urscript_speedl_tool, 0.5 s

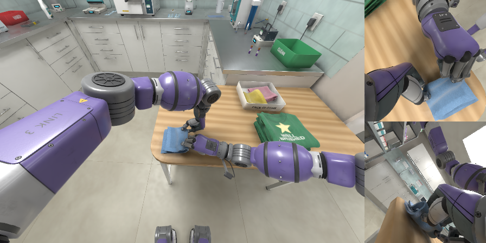R 12 472 245, -68 61 41, -67 -74 0, 0, tips 14 39 123, 16 58 124, 7 44 63, -11 43 56. L 13 472 324, -74 67 0, -67 -74 0, 0, tips 16 -37 124, 16 -56 124, 7 -45 63, -10 -44 56. Base. Head 0 52. Camera 1311, 0 78 62, 100 0 0

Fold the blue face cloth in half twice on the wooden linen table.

speedl(in_tool([-0.003, -0.014, -0.012, 0.00, 0.00, 0.00]), a=5) # right
rq_move(255) # right
set_thumb([0.000, 0.000, 0.000]) # right
set_index([0.000, 0.000, 0.000]) # right
set_middle([0.000, 0.000, 0.000]) # right
set_ring([0.000, 0.000, 0.000]) # right
speedl(in_tool([0.002, -0.014, -0.012, 0.00, 0.00, 0.00]), a=5) # left
rq_move(255) # left
set_thumb([0.000, 0.000, 0.000]) # left
set_index([0.000, 0.000, 0.000]) # left
set_middle([0.000, 0.000, 0.000]) # left
set_ring([0.000, 0.000, 0.000]) # left
set_base([0.000, 0.000, 0.000])
set_head([0.00, 0.00])
